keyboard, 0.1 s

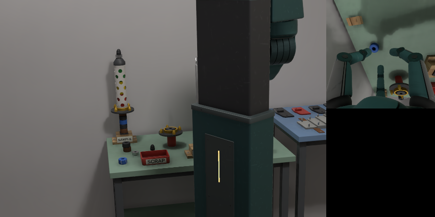R 202 635 2125, -5 99 9, -49 5 -87, 51, tips 0 -34 153, 29 17 152, -29 17 152. Base. Camera 721, -1 26 96, 100 4 0

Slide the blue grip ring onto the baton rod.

> f6 w5 k1 q1
